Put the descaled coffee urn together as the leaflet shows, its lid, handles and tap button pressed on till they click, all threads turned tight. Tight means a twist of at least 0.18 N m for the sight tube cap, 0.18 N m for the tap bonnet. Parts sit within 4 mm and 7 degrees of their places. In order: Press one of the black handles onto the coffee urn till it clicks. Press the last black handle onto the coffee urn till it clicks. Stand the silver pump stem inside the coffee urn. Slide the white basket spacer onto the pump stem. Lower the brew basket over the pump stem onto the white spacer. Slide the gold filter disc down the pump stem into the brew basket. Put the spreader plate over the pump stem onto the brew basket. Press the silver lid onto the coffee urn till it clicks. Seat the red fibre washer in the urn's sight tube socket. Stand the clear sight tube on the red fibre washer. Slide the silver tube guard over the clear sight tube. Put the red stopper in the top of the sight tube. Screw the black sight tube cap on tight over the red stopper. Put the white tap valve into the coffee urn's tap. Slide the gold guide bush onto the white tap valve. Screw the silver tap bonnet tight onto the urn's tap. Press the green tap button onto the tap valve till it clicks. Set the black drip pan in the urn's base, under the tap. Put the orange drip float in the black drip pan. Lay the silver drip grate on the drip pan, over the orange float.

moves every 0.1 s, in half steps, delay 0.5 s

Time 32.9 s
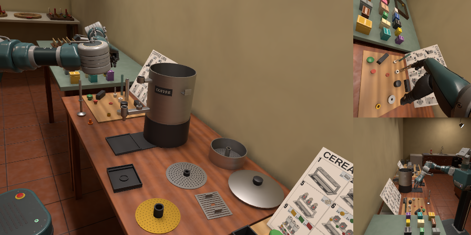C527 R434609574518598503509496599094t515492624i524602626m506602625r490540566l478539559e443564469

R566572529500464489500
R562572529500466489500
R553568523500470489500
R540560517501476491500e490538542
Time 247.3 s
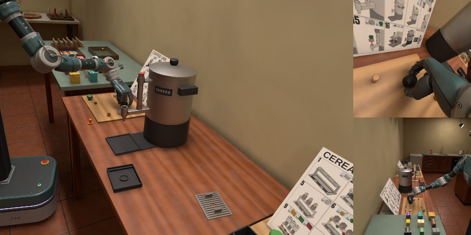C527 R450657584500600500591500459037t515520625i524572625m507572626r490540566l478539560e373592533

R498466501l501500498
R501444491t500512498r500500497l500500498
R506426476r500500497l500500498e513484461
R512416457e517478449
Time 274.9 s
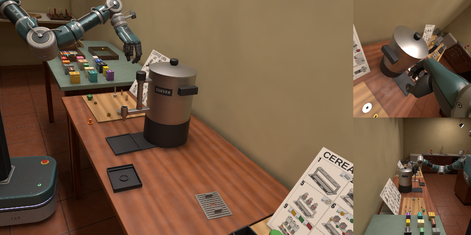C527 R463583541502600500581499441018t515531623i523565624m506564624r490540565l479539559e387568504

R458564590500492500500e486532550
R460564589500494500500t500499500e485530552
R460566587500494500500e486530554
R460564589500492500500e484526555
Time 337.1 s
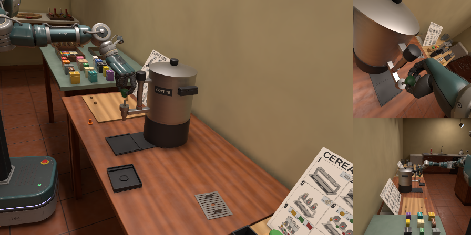C527 R465601496500600500591500459023t516527624i524565625m506566625r490543556l478542551e366554471

R499508503
R498510501
R496510501
R496510501
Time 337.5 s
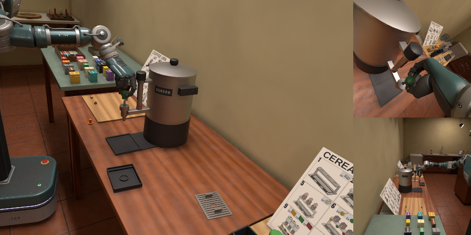C527 R465603495501600500591499459023t516527624i524565625m506566625r490543556l478542551e366555472

R496508501
R498510501
R498510501
R496510501
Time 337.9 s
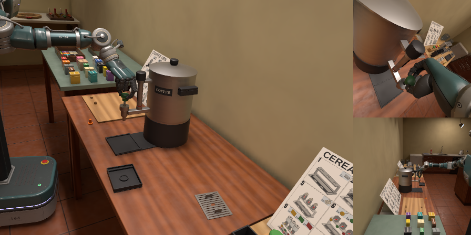C527 R466606495501600500591499459023t516527624i524565625m506566625r490543556l478542551e366556472

R496512501
R497516503498500501500
R499518503
R499522503
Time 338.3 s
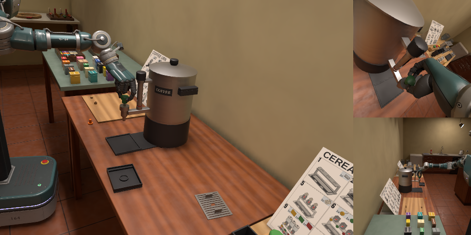C527 R465608495501600500591499459023t515527624i524565625m506566625r490543556l478542551e366556472

R496524501
R496524501
hold
R501502502500500500500
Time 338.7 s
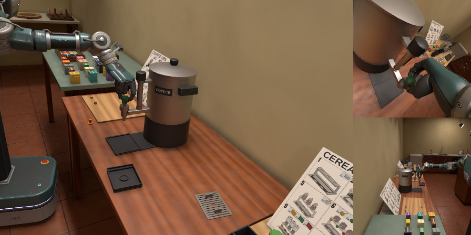C527 R465608495502600499591498459023t515527624i524565625m505566625r490543556l478542551e366557473

hold
hold
hold
hold
hold
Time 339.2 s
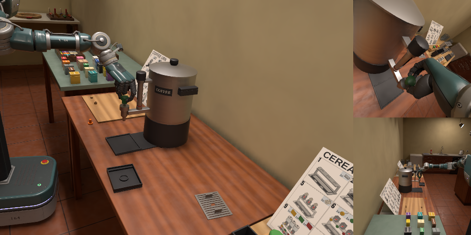C527 R466608495502600499591498459023t515527624i524564625m505565625r490543556l478542551e366557473

R498498501
hold
hold
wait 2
R496498501
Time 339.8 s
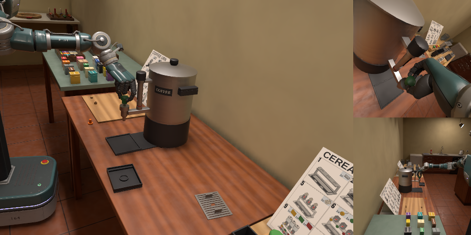C527 R466608495502600500591498459023t515526624i524564625m505565625r490543556l478542551e366557473

hold
R498498501500500500500
hold
Rt502518495i499492498m500492497
R497502503t500503500i500499500m500499500
R497504503498500501500t500499500i500501500m500501500
Rt500499500i500501500m500501500
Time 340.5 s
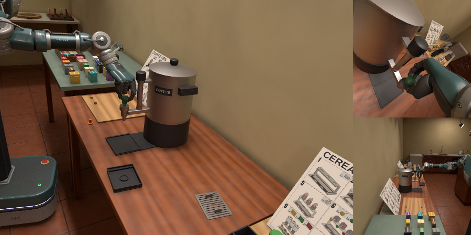C527 R466608495502600500591498459023t515526624i524564625m505565625r490543556l478542551e365557472

Rt500498500i500502500m500502500
Rt500498500i500502500m500502500
Rt500493500i500509500m500509500r500498502l500499502
Rt500492500i499510500m500510500r500497504l500499503
Rt500494500r500498507l501498506
Rt500498500m501503500l501499503
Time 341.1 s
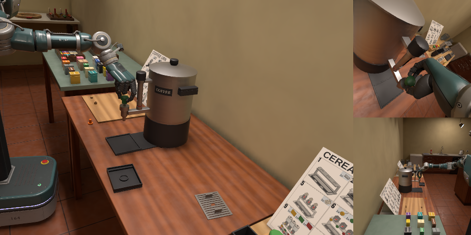C527 R466608495501600499591499459027t515524624i524566625m505566625r490543556l478542551e366557473

Rm501501500r500499504
Ri500501500r500499503l501499503
Rr500500502l501498503
Rr500500502
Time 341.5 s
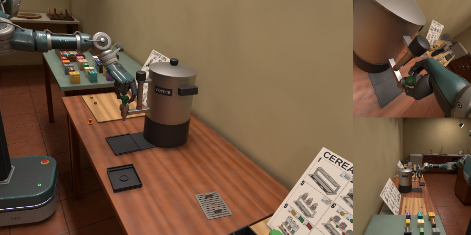C527 R466609495501600499591499459040t515518624i524573625m506574625r490541558l478541552e366557473

R496490501l500500502
R494472500r500500501
R483462494
R457470475
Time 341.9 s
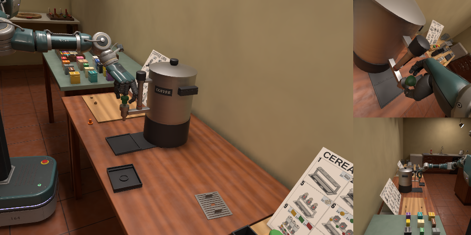C527 R466609495501600499591499459046t515516624i524577625m506577625r490540563l478540556e366557473

R430484460
R410492448
R403494446
R404496448
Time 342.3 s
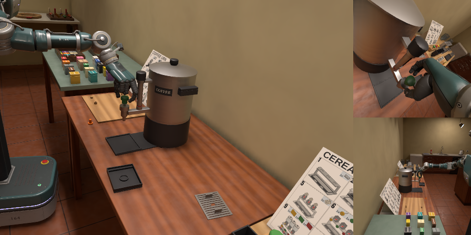C527 R465607495501600499591499459046t515516624i524577625m506577625r490540566l479539559e365556472

R410496452e475320490
R420496457e481360505
R431496462e480402509
R443498468
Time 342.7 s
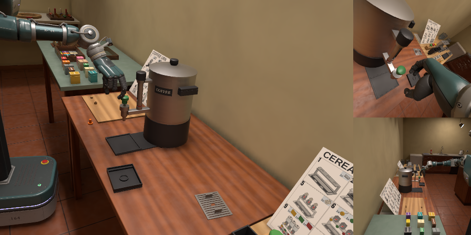C527 R453603488501600499591498459046t515516624i524577625m506577625r490540566l479539560e356543462

R458500477
R477500489
hold
hold
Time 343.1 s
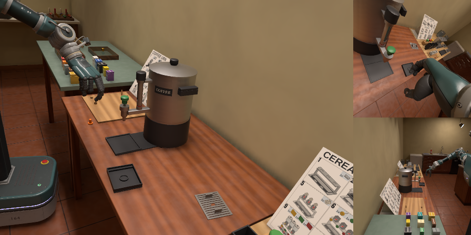C527 R435602478501600499591498459046t515516624i524577625m506577625r490540566l479539560e349510458

hold
hold
B499498502
B498495504
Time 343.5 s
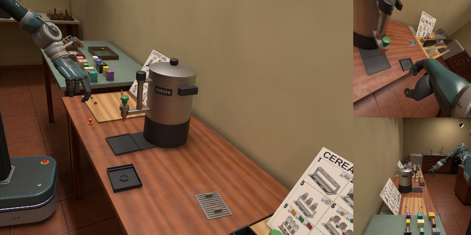C527 R427602472501600499591499458046t515516624i524577625m506577625r490540566l479539560e346500460

B496492506
B495490508
B494487510
B493484513
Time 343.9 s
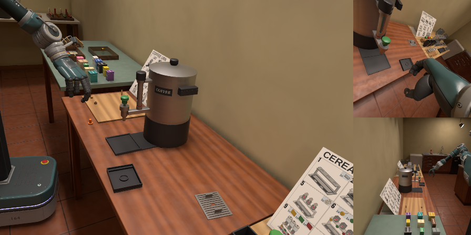C527 R427602472501600499591499458046t515516624i524577625m506577625r490540566l479539560e346500460

B492481515
B491478517
B490476519
B489473521
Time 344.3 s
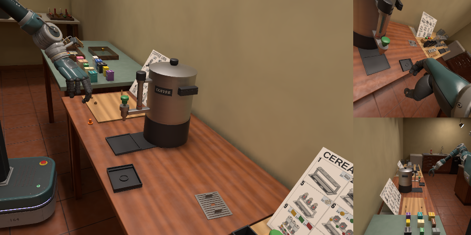C527 R428603471500600499592499460046t515516624i524577625m506577625r490540566l479539560e347500457

B487471523
B486468525
B486466527
B485464528
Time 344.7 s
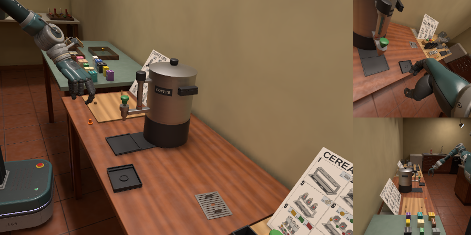C527 R432602468501600499593499464046t515516624i524577625m506577625r490540566l479539560e351500452

B484462530
B483460532
B483458533
B482457534
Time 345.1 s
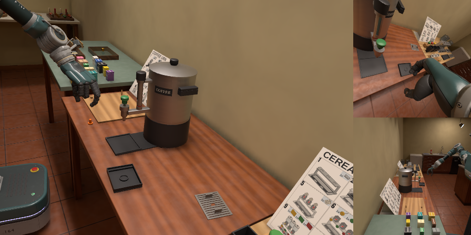C527 R437602465501600499596499471046t515516624i524577625m506577625r490540566l479539560e357500443

B481455536
B480453537
B480451538
B480451539
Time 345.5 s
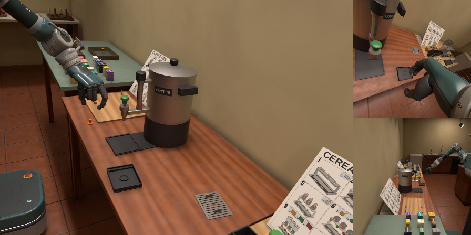C527 R444602460501600499598499479046t515516624i524577625m506577625r490540566l479539560e367500432

B480450540
B479449540
B479447541
B478447542
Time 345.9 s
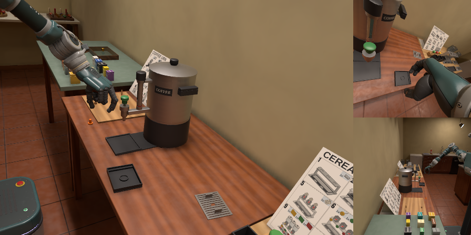C527 R453602456501600499599499489046t515516624i524577625m506577625r490540566l479539560e379500420

B478447542
B478447542
B479446542
B478446542
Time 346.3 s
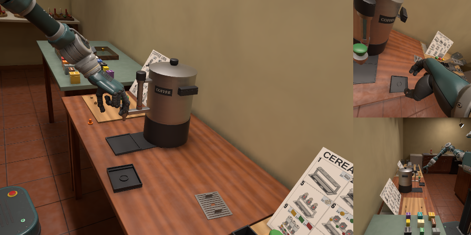C527 R463602452501600499600499501046t515516624i524577625m506577625r490540566l479539560e394500408

B478447542
B478447542
B479447541
B479448541
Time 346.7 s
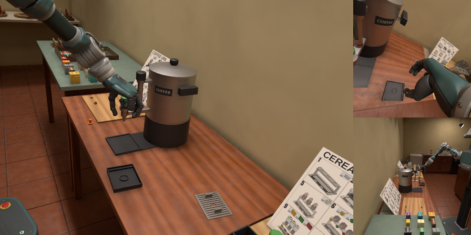C527 R475602449501600499599499513046t515516624i524577625m506577625r490540566l479539560e411500397

B479449540
B479450540
B480451538
B481452537
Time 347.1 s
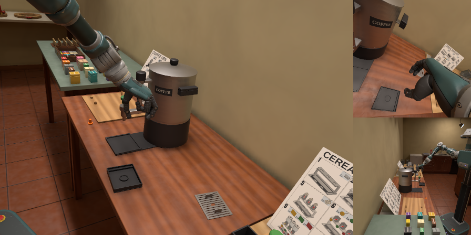C527 R486602448501600500597499524046t515516624i524577625m506577625r490540566l479539560e429500388

B481454536
B481455536
B482457534
B483459533
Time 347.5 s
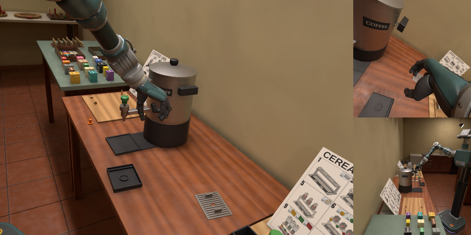C527 R498602448501600500594499535046t515516624i524577625m506577625r490540566l479539560e448500382

B484461531
B484463530
B485465528
B486467526
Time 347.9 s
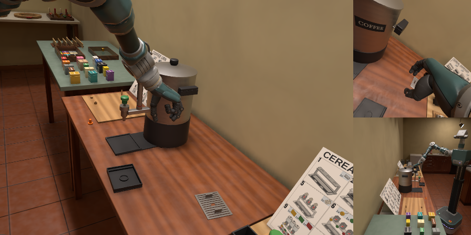C527 R508602449501600500589499545046t515516624i524577625m506577625r490540566l479539560e465500378

B487469524
B488472522
B489475520
B490477518
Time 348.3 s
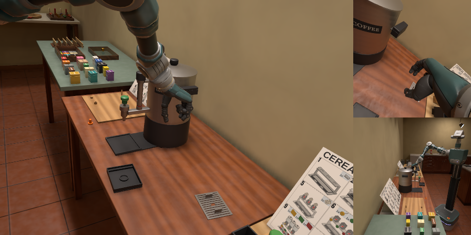C527 R516602451501600500585499553046t515516624i524577625m506577625r490540566l479539560e480500377

B491479516
B492482514
B493485512
B495488510
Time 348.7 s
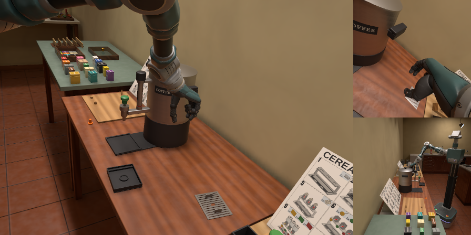C527 R523602453501600500581499558046t515516624i524577625m506577625r490540566l479539560e492500376

B496491508
B497494505
B498496503
hold
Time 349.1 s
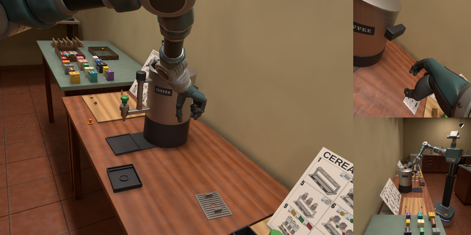C527 R527602454501600500579499562046t515516624i524577625m506577625r490540566l479539560e500500376

hold
hold
hold
Rt500498501i499504501m500496498
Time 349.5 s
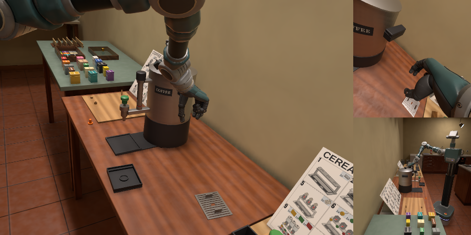C527 R528602455501600500577499563046t515516624i524577625m506577625r490540566l479539560e504500377

Rt500489502i497513502m499483489
Rt500480501i495520501m499469470
Rt500476498i494519498m500471460
Rt500482497i494515496m501485465
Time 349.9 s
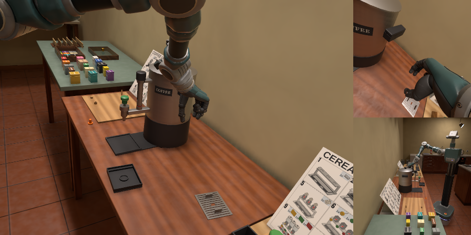C527 R528602455501600500577499563046t515516624i524577625m506577625r490540566l479539560e504500377

Rm501496478
Rm500499490
Rm500499495
hold
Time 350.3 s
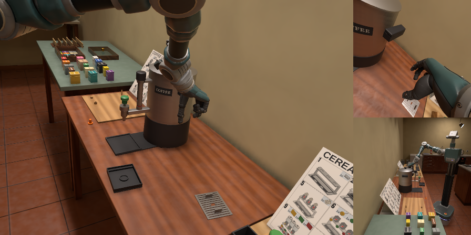C527 R529602455501600500577499563056t515502626i520594627m505553606r490540566l479539560e504500377

hold
hold
R494500500
R487508505501498502500
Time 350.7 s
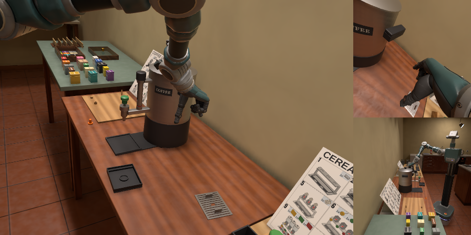C527 R528602455501600500577499563068t515489623i515600625m506544577r490540566l479539560e504500377

R473520514502494506500
R460534523505490507500e510536511
R445544529505488509500e512548510
R431556532507486512500e513560512
R419562534510486516500e512576509
R410566533513486517500e508586505
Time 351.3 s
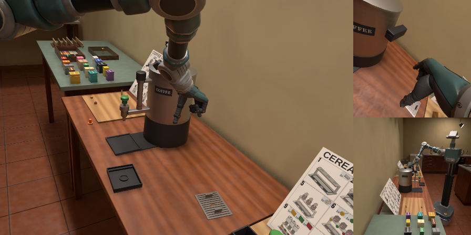C527 R527604456500600500577500564069t515488623i515601625m506543575r490540566l479539560e505501377

R401566532514486520500
R396566525516488522500
R397562521516492522500e487610481
R400558511518496521500e476614470
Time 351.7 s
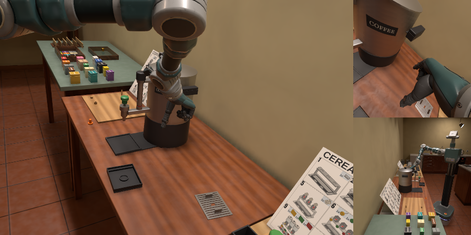C527 R515614462492600504570503571069t515488623i515601625m506543575r490540566l479539560e507510379

R411554501518502521500e466610455
R419548494520506520500e455604448
R434544484518512519500e445600437
R450540474517516517500e435590428
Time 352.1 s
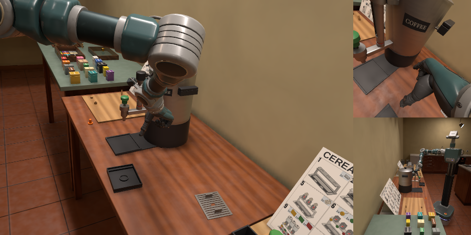C527 R495627469477597512563505578069t515488623i515601625m506543575r490540566l479539560e508529379

R467536463516520513500e427576422
R481532454512522509500e420562421
R495532444508524505500e417550420
R504530437507526502500e416538422
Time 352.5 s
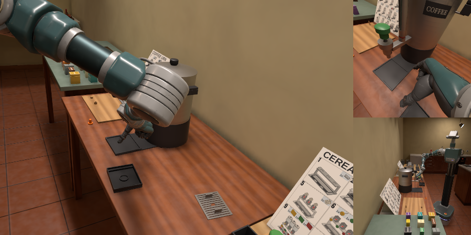C527 R476638470464590525563504577069t515488623i515601625m506543575r490540566l479539560e501552371

R511528430504526499500e417526426
R514524429501524497500e420516433
R517522430499522496500
R518518434497520497500
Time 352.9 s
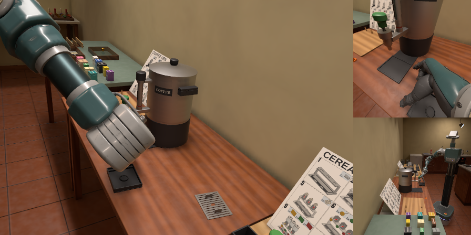C527 R470645463460583538573504568069t515488623i515601625m506543575r490540566l479539560e487568356

R517514441497518497500
R512510451497514497500
R508508465499510496500
R504504482499504496500
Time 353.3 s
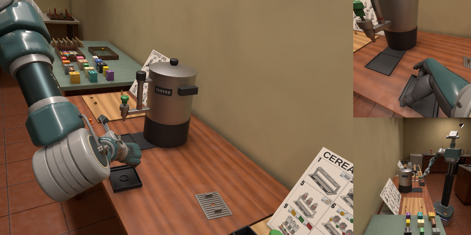C527 R474650449468582547584502554069t515488623i515601625m506543575r490540566l479539560e470574340

hold
R500500500
hold
hold
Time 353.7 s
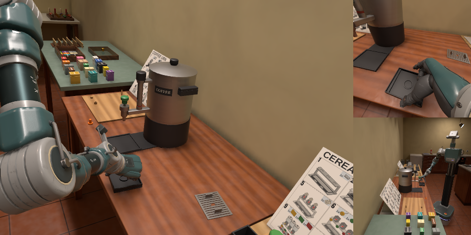C527 R477653438475584548590501544069t515488623i515601625m506543575r490540566l479539560e458574332

hold
hold
R499500503
hold
